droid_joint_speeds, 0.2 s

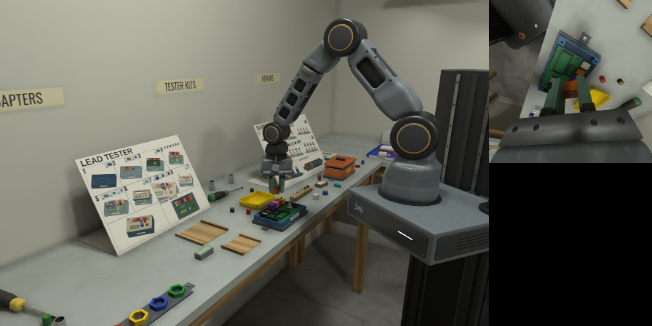R joints 52 33 117 0 30 54, 307 -314 129, 0 1 -100, 96 -28 -1, 23. Torso joints 584. Base. Camera 792 707 540, -33 -90 -28, -94 35 -1

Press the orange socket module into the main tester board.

[0.02, 0.23, -0.23, -0.05, -0.02, 1.15, 1.00, 0.000, 0.000, 0.000, 0.00]
